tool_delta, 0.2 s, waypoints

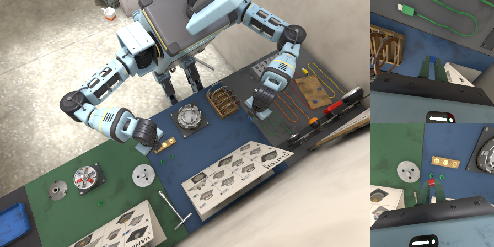R -144 876 241, 0 100 1, 59 0 81, 14. L 318 949 410, 2 100 -4, 60 -4 -80, 14. Base. Camera 1053, -1 93 37, 100 1 0

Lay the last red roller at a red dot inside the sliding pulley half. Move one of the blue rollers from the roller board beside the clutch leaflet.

R565419500500501537486 L409501526502501515486 B500500500
